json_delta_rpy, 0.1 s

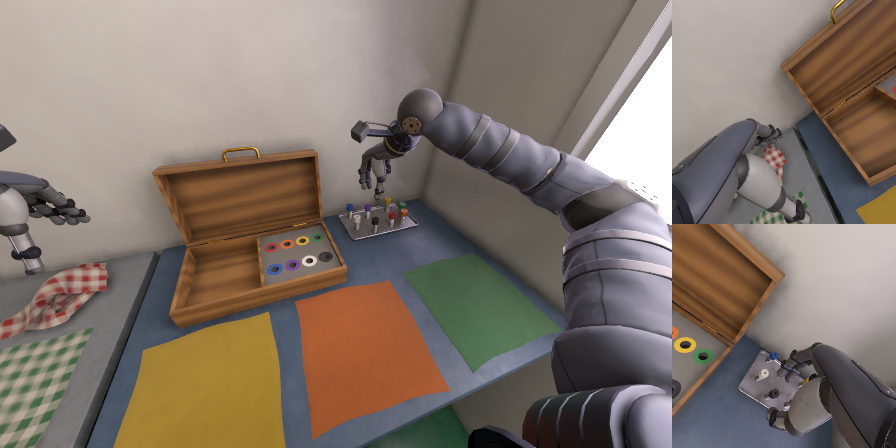R 579 -290 204, 0 0 -100, 100 -1 0, 42, tips 15 18 124, 24 74 125, 7 75 125, -10 40 66, -22 39 60. L 519 279 255, 0 0 -100, -100 0 0, 96, tips 15 12 123, 21 -106 124, 4 -106 125, -13 -107 122, -28 -104 102. Base. Head -20 37. Camera 132 -30 479, 75 -27 -61, -34 -94 0

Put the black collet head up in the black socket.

{"right": {"position": {"x": 6.6, "y": -10.1, "z": -10.1}, "grip": 0.38, "thumb": {"thumb_x": -1.0, "thumb_y": -7.6, "thumb_z": 1.0}, "index": {"index_x": 1.0, "index_y": 3.7, "index_z": 1.0}, "middle": {"middle_x": 0.1, "middle_y": 3.1, "middle_z": 1.0}, "ring": {"ring_x": 0.0, "ring_y": -1.0, "ring_z": 1.0}, "little": {"little_x": 0.0, "little_y": 0.0, "little_z": 2.0}}}
